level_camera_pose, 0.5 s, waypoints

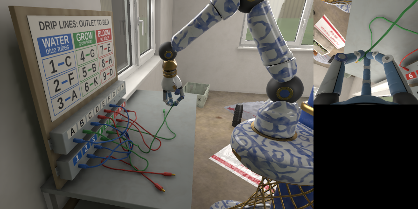R 77 368 855, 13 97 22, -95 6 30, 5, tips 0 -12 145, 5 7 145, -6 8 144. Base. Camera 529, 0 40 92, 100 0 0
R519592464513597522405506530005t500500500i500500500m500500500 B500500500

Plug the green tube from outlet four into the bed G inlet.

R510588465510598519401508511010t500519489i480485483m519485484
